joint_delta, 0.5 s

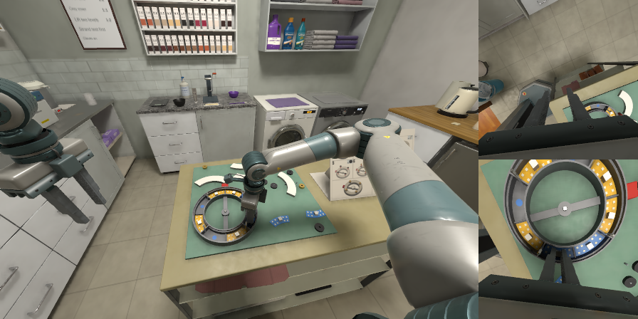R joints 92 39 -105 125 -97 78 29, 481 -161 873, 0 0 -100, 84 -54 0, 13. L joints 115 55 -96 124 -70 94 -41, 471 273 1090, 0 0 -100, 94 -34 0, 44. Torso joints 687. Base. Camera 140 -22 1427, 78 -21 -60, -26 -97 0

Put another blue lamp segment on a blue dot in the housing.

R509501506503512506494511 B500500500
